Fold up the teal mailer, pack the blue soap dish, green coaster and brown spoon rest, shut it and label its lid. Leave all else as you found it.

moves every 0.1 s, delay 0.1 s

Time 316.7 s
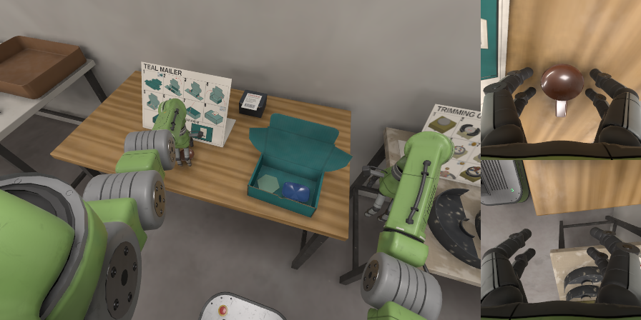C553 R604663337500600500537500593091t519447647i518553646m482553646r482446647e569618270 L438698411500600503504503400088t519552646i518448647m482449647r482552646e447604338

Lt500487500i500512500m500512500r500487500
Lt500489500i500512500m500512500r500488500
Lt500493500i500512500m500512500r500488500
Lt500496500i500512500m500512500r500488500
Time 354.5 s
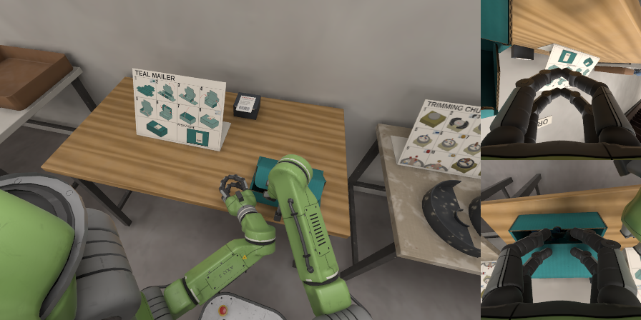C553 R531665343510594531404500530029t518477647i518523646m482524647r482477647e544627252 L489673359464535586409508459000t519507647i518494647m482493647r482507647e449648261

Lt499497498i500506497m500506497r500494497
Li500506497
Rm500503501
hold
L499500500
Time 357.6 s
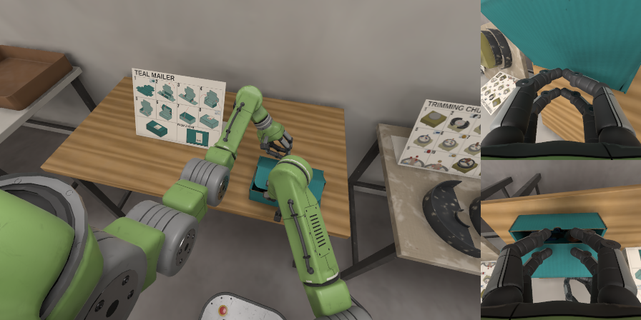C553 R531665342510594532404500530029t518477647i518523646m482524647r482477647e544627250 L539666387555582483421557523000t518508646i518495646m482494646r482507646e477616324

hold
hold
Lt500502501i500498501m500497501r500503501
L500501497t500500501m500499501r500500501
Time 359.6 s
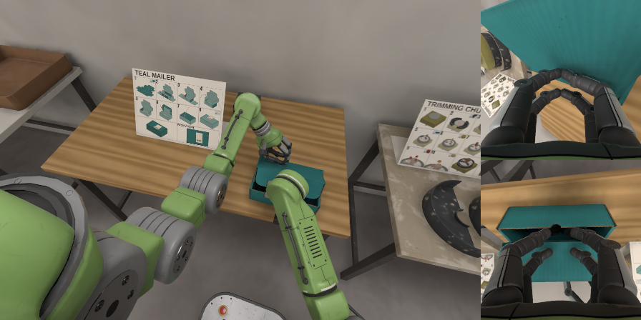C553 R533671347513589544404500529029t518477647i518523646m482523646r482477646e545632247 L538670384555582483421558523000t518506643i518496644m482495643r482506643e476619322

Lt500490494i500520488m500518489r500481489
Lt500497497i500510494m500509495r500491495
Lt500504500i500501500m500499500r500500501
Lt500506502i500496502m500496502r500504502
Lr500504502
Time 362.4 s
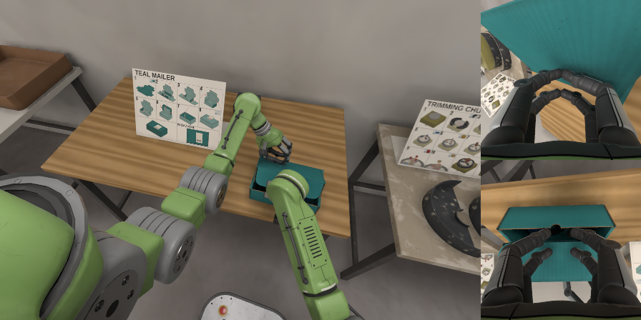C553 R533671347513589544404500529029t518477647i518523646m482524646r482477647e545632247 L538670384555582483421558523000t518507641i518497643m482495642r482505642e476619322

Lt500486491i500523483m500523485r500477485
Lt500493496i500515491m500514493r500485492
Lt500500499i500506497m500505498r500494497
Rm500500501 Lt500506503i500497503m500495503r500504503
Rm500500501 Li500496503m500495503r500505503
Rm500500499 Lm500496502r500504502
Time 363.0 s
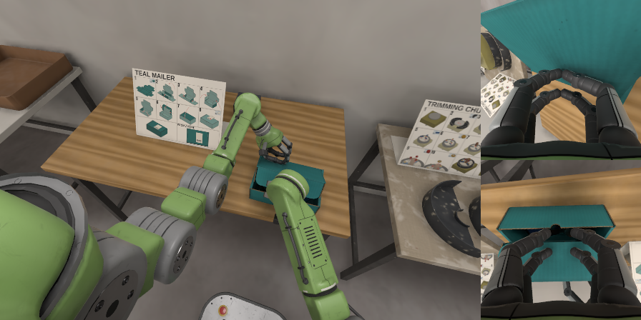C553 R533671348513589544404500529029t518477647i518523646m482523647r482477647e545632247 L538669384555582483422558523000t518509642i518494645m482492644r482508644e476619322

Rm500500499 Lt500492497i500516491m500515492r500485492
Lt500480489i500532476m500532478r500468478
Lt500475484i500536470m500536472r500464472
Lt500483490i500527480m500526482r500473482
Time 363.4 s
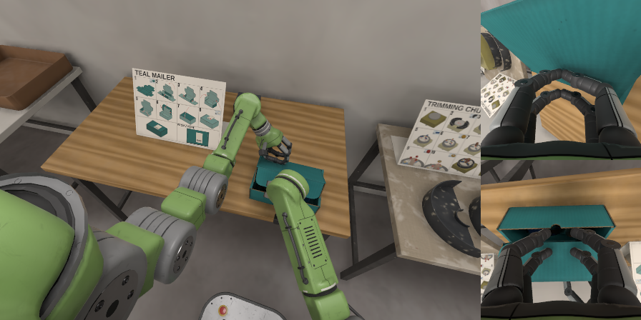C553 R533671347513589544404500529029t518477647i518523646m482523646r482477647e545632247 L538670383555582483421558523000t518506641i518497643m482496641r482505642e476619321

Lt501490495i500519488m500517490r500482490
Lt501497498i500510495m500508496r500491496
Rr500499500 Lt500504501i500500501m500499501r500501501
Lt500506502i500496502m500495502r500505502
Lm500496502
Lt500498500i500507496m500506497r500494497
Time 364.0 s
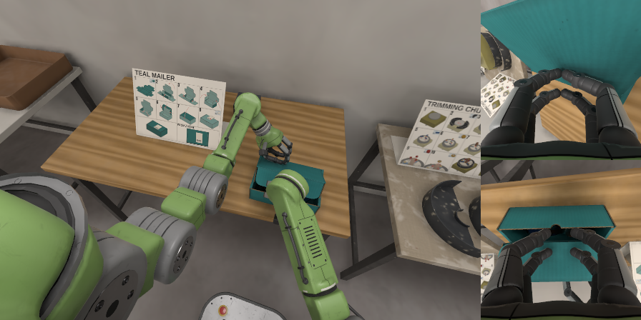C553 R533671347513589544404500529029t518477647i518523646m482523646r482477647e545632247 L538669384555582483422558523000t518508641i518493645m482491644r482509644e476619322

Rr500499500 Lt500485493i500525483m500524485r500475485
Rr500499500 Lt500476485i500537470m500537472r500463472
Rr500500501 Lt500481488i500530477m500530479r500470479
Rm500500501r500501500 Lt500488493i500522485m500522487r500478487
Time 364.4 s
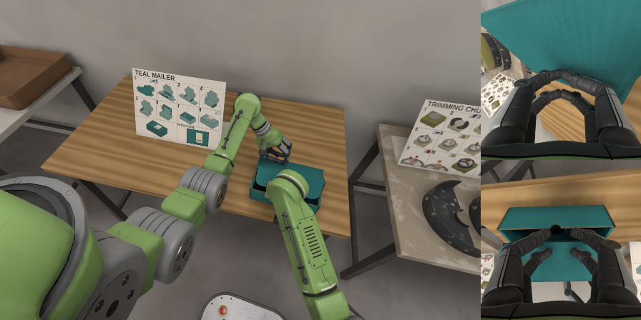C553 R533671347513589544404500529029t518477647i518523646m482523646r482477646e545632247 L538670383555582483421558523000t518505641i518496643m482496641r482505642e476619321

Lt500495497i500514492m500513494r500487493
Lt500501500i500505498m500503499r500496499
Lt500507503i500496503m500495503r500505503
hold
R500501500
R501504503 L500502500t500491496i500518489m500517490r500483490
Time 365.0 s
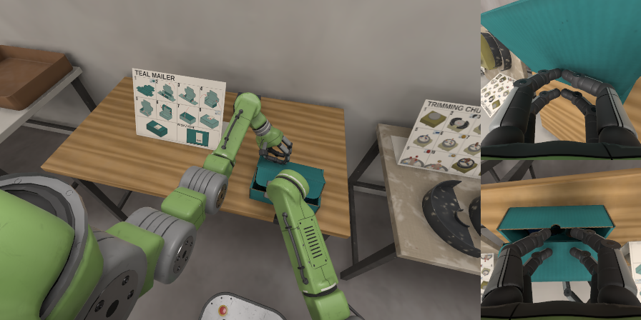C553 R533671348513589544404500529029t518477647i518523646m482523647r482477646e545632247 L538669384555582483422558523000t518508642i518493646m482491644r482509645e476619322

R502507505502501499500 L501503501t500479489i500534475m500533477r500467477
R502510505503501499500 L500503500t500475485i500537470m500536472r500464472
R501512503504500499500m500501500 L499503497t500483490i500528480m500527482r500473482
R500511501503500499500m500501500 L499504495t501490494i500520487m500518489r500482489
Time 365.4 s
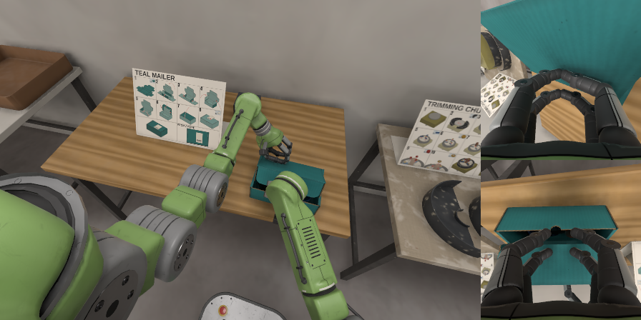C553 R534675349514587547404500529029t518477647i518523646m482522647r482477646e546634246 L538670384555582483422558523000t518505641i518496644m482496641r482505642e477619322

R500511499502500499500r500499500 L499503495t501497498i500511494m500509495r500491495
R499510498502500500500 L499503496t501504502i500502500m500500501r500500501
R499509498502500500500r500499501 L499504496t500507503i500497502m500495503r500505503
R500509498m500502500 L499504496
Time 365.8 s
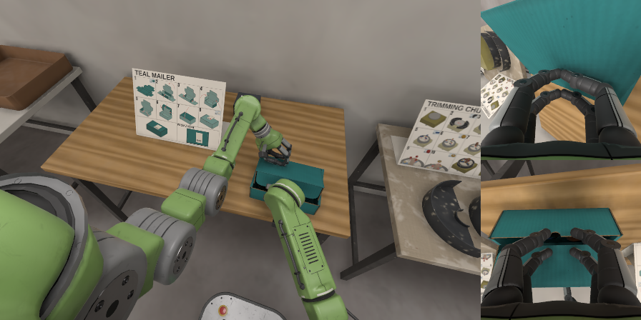C553 R533679349515586550404500529029t518477647i518523646m482522646r482477646e546635244 L538672383555582483422558523000t518506641i518494645m482494643r482507643e476621321

R500508499501500499500 L499504496t500500499i500508496m500506497r500494497
R500507499m500501500 L499505497t500487493i500526483m500524484r500475484
R499505498501500500500 L499504497t500477485i500537469m500537471r500462471
Rm500499500 L499502497t500481488i500531475m500531477r500469477
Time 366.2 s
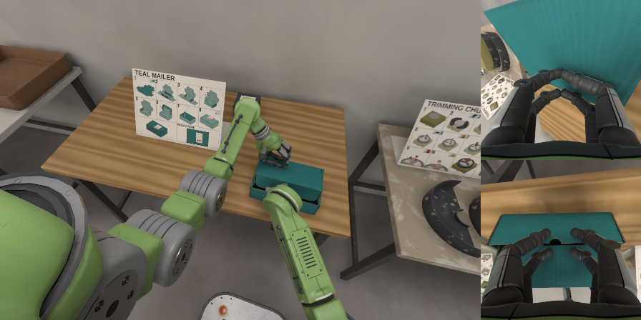C553 R533682349516585551404500529029t518477647i518523646m482524646r482478647e546636243 L538673382555582483421558523000t518505640i518496644m482495642r482506642e476622320

Lt500489494i500524484m500522487r500477486
Lt501493498i500519490m500517492r500483492
L500500499t501496500i500514493m500512495r500487495
Rr500498500 Lt501496501i500513495m500511497r500489497
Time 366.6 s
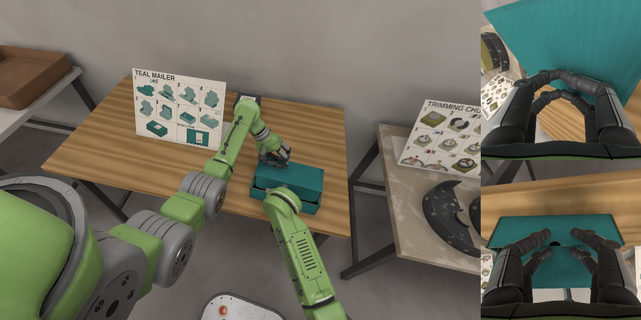C553 R533683348515585551404500529029t518477647i518523646m482523646r482477647e546636243 L537674382555582483422558523000t518505640i518495644m482495642r482506643e476622320

R501499502 L501501501500501500500t500494500i500516493m500513495r500486495
R501498503499501500500 L503501503t500493499i500518491m500515494r500484493
L502502501500501500500t500492498i500520490m500517492r500483492
R500500500 L501502499t500491497i500522488m500519491r500481491
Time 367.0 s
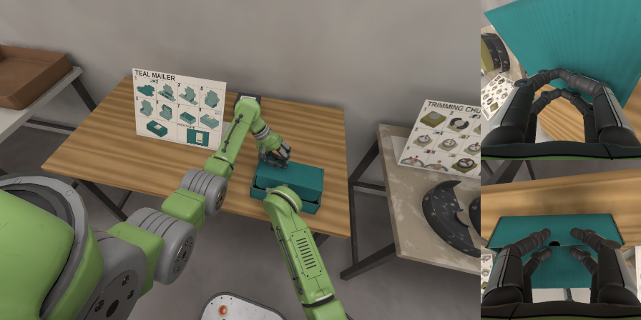C553 R533682349516585550405500530029t518477647i518523646m482523646r482476647e546636244 L538674383555582482422558524000t518503642i518494646m482495644r482506644e477620322

Rr500501500 L500502498t500491496i500524487m500520490r500480490
Li500523488m500519491r500481490
Rm500501501 L500499499t500499500i500513494m500509496r500491496
Lt500505503i500504499m500501500r500499500
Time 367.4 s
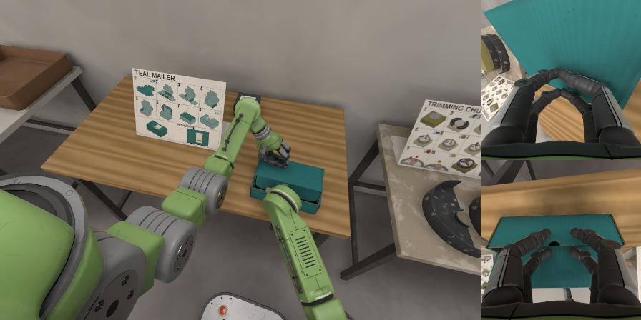C553 R533683349516585550405500530029t518477647i518523646m482522646r482477647e546636244 L538674383555582482422558524000t518502642i518493647m482495645r482506645e477620321

Lt500505502m500500499r500500499
Lm500500499r500499499
Lt500504501m500501499
R500500499m500501500 Lt501500500i500510495m500507497r500493497
R499499498499500500500 L499503498t500489493i500526483m500524486r500476486
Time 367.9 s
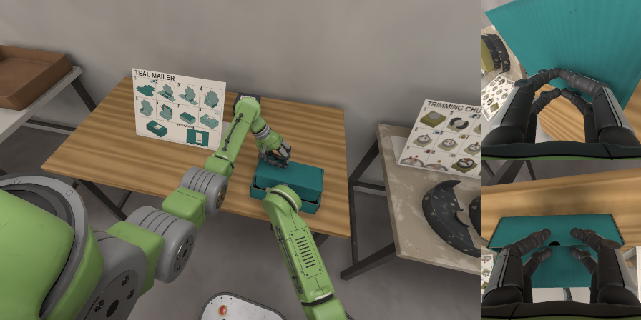C553 R533683349516585550405500530029t518477647i518523646m482523647r482477647e546636244 L538673383555582482422558524000t518505643i518493647m482493645r482507645e476620322

R499498495 L499506496501500500500t500485490i500532477m500529480r500470480
R505491486499500500500 L499508495t500490494i500525484m500522486r500477486
R514482475 L499508495t501496499i500518491m500514493r500485493
R520477469 L499508495t500499501i500512495m500508497r500491496
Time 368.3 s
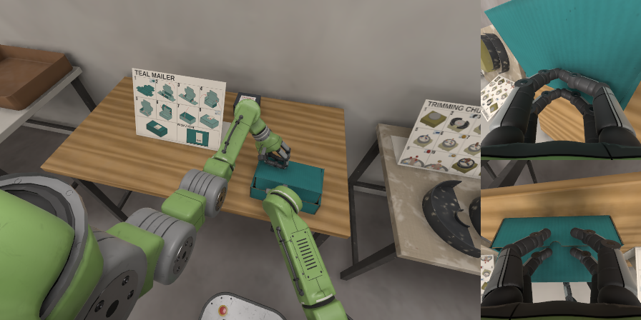C553 R535680345516586549405500530029t518477647i518523646m482523647r482477647e548635239 L538675382555582483422558524000t518503641i518494646m482496644r482506644e476622320

R521477468 L499508495t500502503i500508498m500504500r500495499
R515484477 L499506496t500500502i500510496m500506498r500493498
R506493490m500499500 Lt501498501i500512495m500509497r500491497
R501499498 Lt501497499i500514493m500510495r500489495
